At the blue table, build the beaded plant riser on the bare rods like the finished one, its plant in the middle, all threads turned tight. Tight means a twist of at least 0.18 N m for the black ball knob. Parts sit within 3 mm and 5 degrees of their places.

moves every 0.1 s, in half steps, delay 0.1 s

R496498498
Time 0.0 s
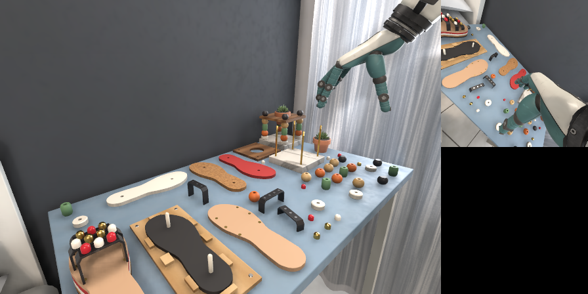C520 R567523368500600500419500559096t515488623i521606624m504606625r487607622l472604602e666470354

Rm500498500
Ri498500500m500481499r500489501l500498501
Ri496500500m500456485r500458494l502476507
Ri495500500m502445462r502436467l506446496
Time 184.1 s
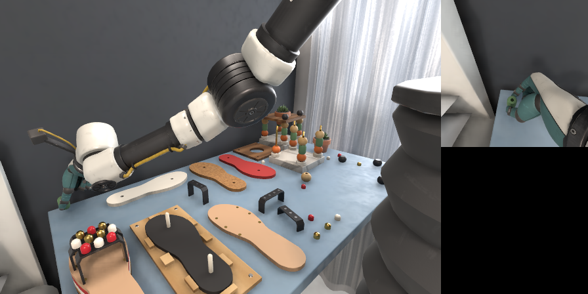C520 R401576374454587480459500591011t516527624i516560626m506545563r490542557l479541551e511511350

R547444421500486500500
R554444411500484500500
R554444408499484498500
R555444405499484498500
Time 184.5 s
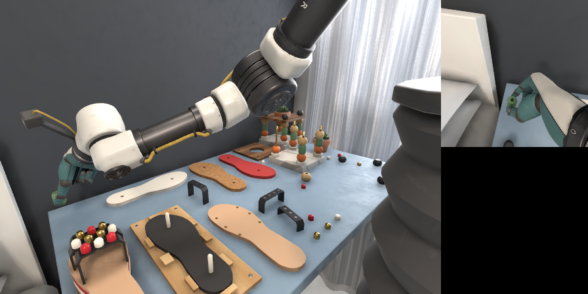C520 R410565360456587476452499588011t516527624i516560626m506545563r490543556l478542551e522509362

R553444407500482500500
R552442408498482501500
R553444409499484498500
R550446412499484498500
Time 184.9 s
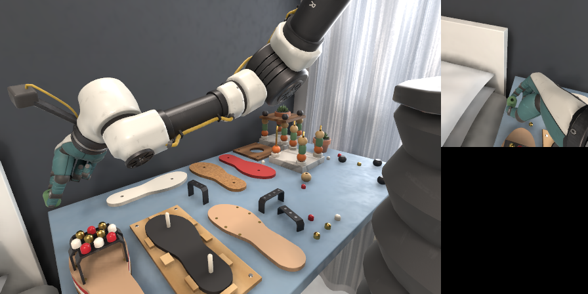C520 R422554341459587471442499581011t516527624i516560626m506545563r490543556l478542551e529506369

R546450417500486500500
R534462435500488500500
R524474455500492500500
R511484477
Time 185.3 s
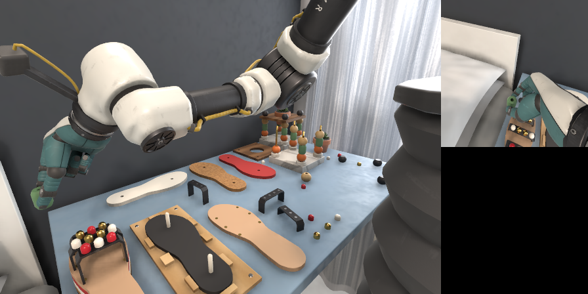C520 R431545327462587468435500576011t516527624i516560626m506545563r490543556l478542551e533508368

R503494490
hold
hold
hold
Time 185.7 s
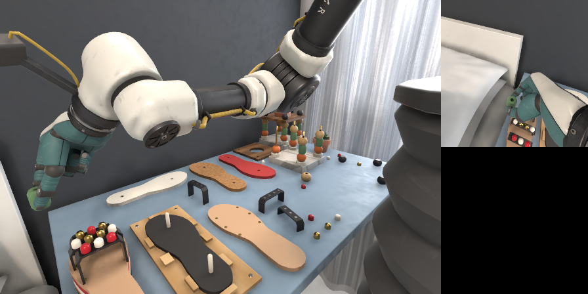C520 R433543323463587467433500574011t516527624i516560626m506545563r490543556l478542551e533510367

hold
hold
R498498497
R496500495
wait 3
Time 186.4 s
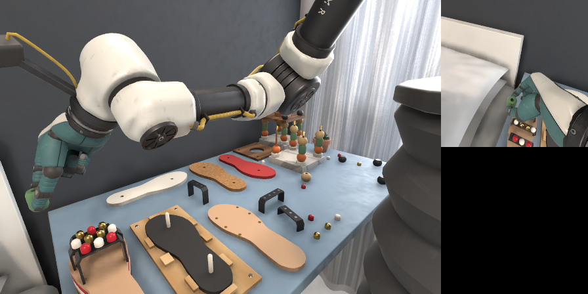C520 R433543322463587467433500574011t516527624i516560626m506545563r490543556l478542551e533511366

B500500498
B498499492
B497497484
B495496475
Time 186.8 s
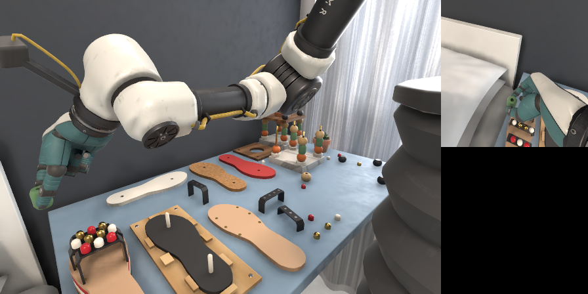C520 R434543325462587468434500575011t516527624i516560626m506545563r490543556l478542551e534511366

B493495466
R503496500 B492493458
B491492451
B489491444
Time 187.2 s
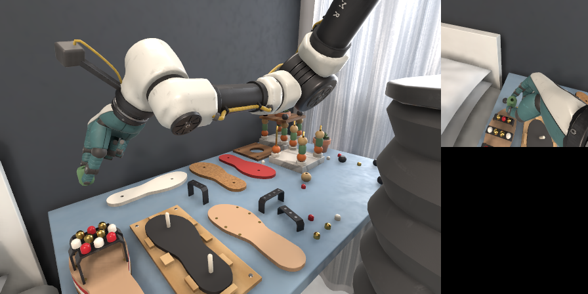C520 R442543345459587472443500582011t516527624i516560626m506545563r490543556l478542551e545511374

B487491439
B486490433
B486489427
B485488423
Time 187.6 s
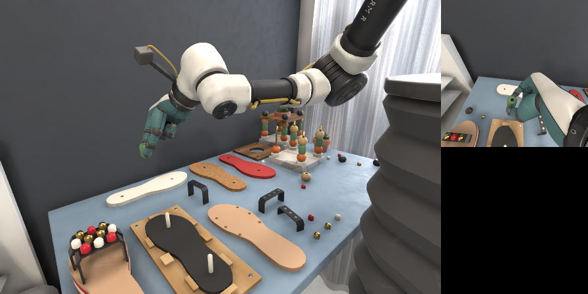C520 R457543371455587479458500591011t516527624i516560626m506545563r490543556l478542551e566510384

B484488421
B483488419
B484488419
B484488418
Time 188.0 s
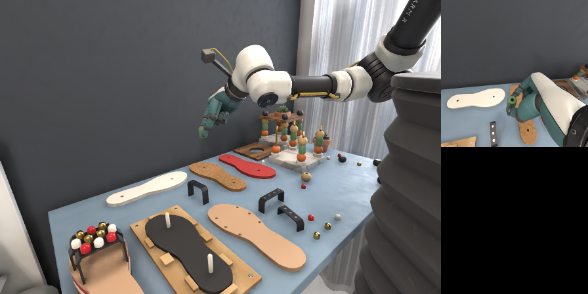C520 R492543409451587492483500599011t516527624i516560626m506545563r490543556l478542551e596510391

B484489421
B484489423
B485489425
B486489429
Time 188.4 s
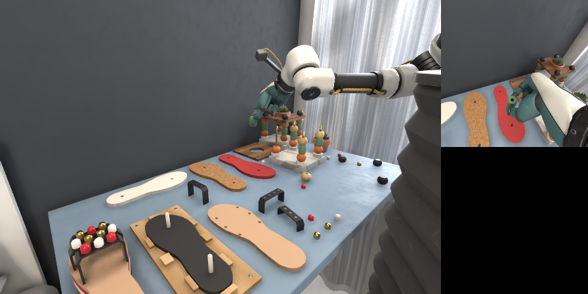C520 R526543430450587502505500600011t516527624i516560626m506545563r490543556l478542551e628510390

B487490433
B488491440
B489492446
B490492452
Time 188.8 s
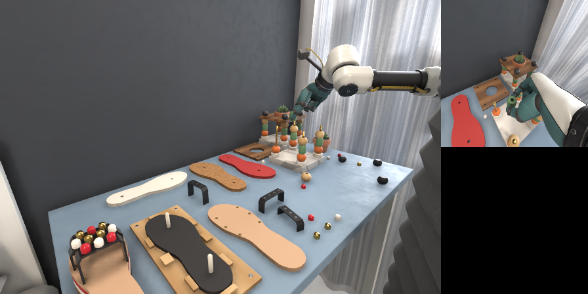C520 R566543445452587514527500596011t516527624i516560626m506545563r490543556l478542551e654510384

B492493460
B494495468
B496497476
B497498485
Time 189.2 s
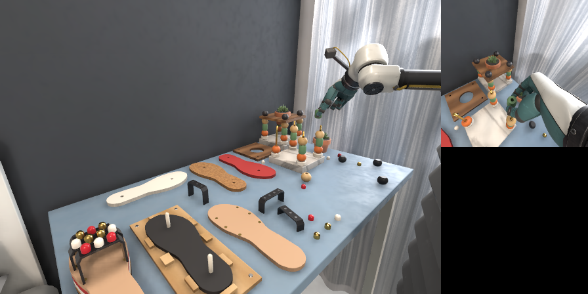C520 R587543449454587519538500592011t516527624i516560626m506545563r490543556l478542551e669510378

B499499494
hold
hold
hold
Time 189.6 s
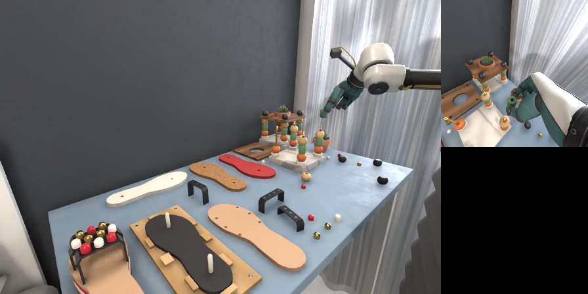C520 R590543449454587520540500592011t516527624i516560626m506545563r490543556l478542551e672511376

hold
hold
R480496497500496500500
R458498496500490500500
R428498493500484500500
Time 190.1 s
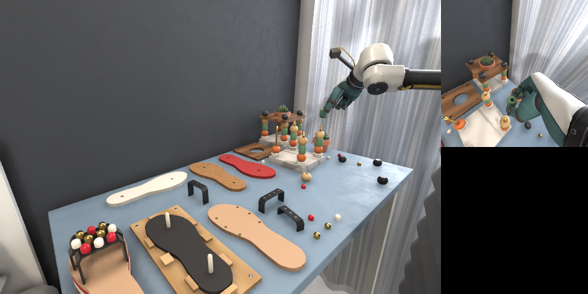C520 R590543449454587520540500592011t516527624i516560626m506545563r490543556l478542551e671512376

R407498491500478500500
R391496490500476500500
R390498491500474500500
R402498492500476500500
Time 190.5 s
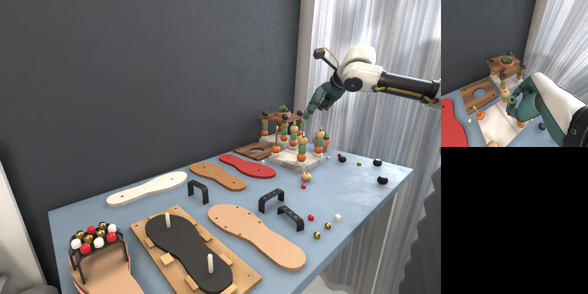C520 R572543447452587513526500597011t516527624i516560626m506545563r490543556l478542551e650524369

R421498493501480502500
R449504495501488502500
R475510496500494500500
R489508495
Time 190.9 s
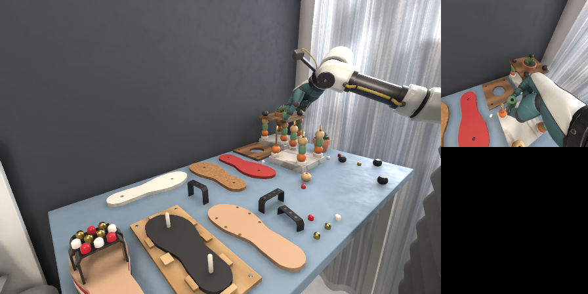C520 R556543446450587506513500599011t516527624i516560626m506545563r490543556l478542551e633528366

hold
R500498497
hold
hold
hold
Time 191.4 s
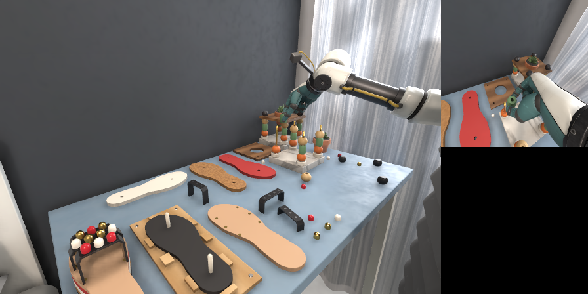C520 R554545446451587505511500599011t516527624i516560626m506545563r490543556l478542551e632528365

hold
R503496498
hold
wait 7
R488500501
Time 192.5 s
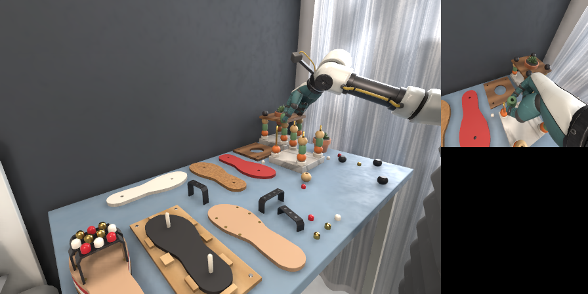C520 R555545446451587505511500599011t516527624i516560626m506545563r490543556l478542551e633528365

R478504504
R472506506
R474506504
R484506502
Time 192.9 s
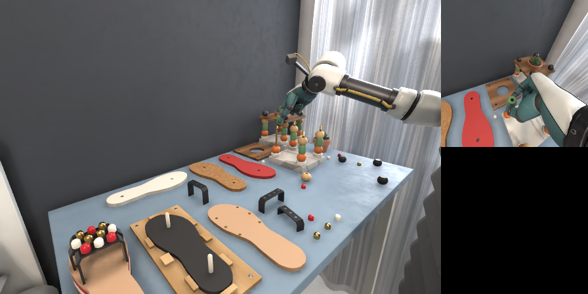C520 R551546447451587505511500599011t516527624i516560626m506545563r490543556l478542551e628528365

R494506499
R500504497
R500504497
R500504497
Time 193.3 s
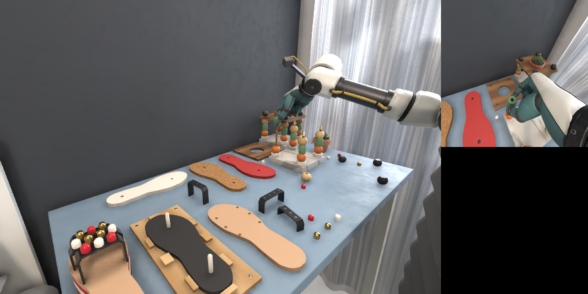C520 R549548447451587505511500599011t516527624i516560626m506545563r490543556l478542551e626528365

R500504497
R500502497
R499500498
hold
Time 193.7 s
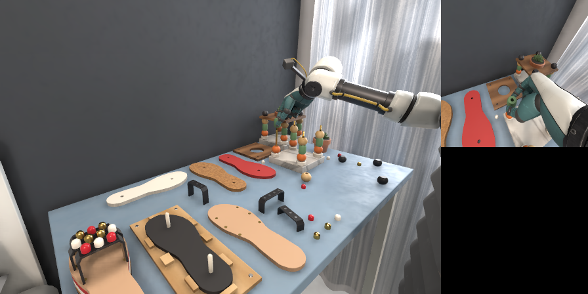C520 R549549447450587505511500599011t516527624i516560626m506545563r490543556l478542551e626528364

hold
hold
R500510497
R500526497
R500546497
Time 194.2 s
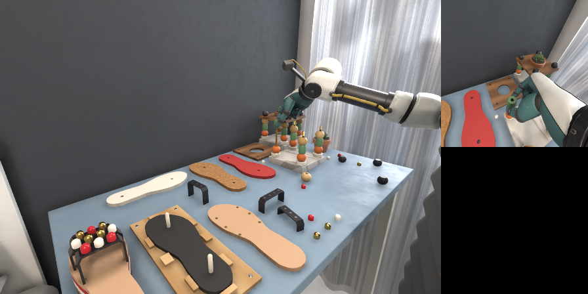C520 R549551447451587505511500599011t516527624i516560626m506545563r490543556l478542551e626528364

R499556498
R500556497
R500548497
R500534497
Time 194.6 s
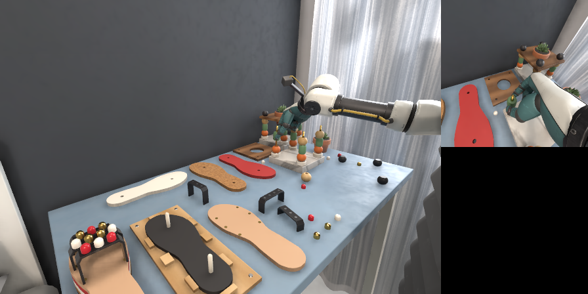C520 R549562447451587505511500599011t516527624i516560626m506545563r490543556l478542551e626529362

R499522498
R499510498
hold
hold
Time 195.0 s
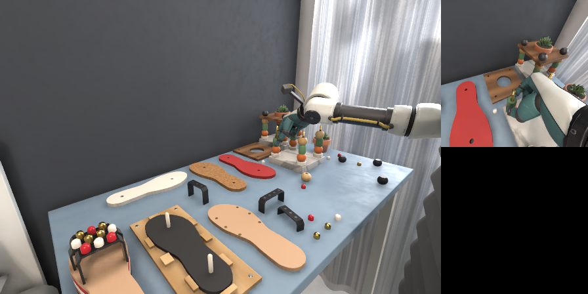C520 R549567447450587505511500599011t516527624i516560626m506545563r490543556l478542551e626529361

R500496497t500509498i501491498
R500492497t500503499i500497499
R499478498t500499500i500501500
R499460498t501497500i500503499
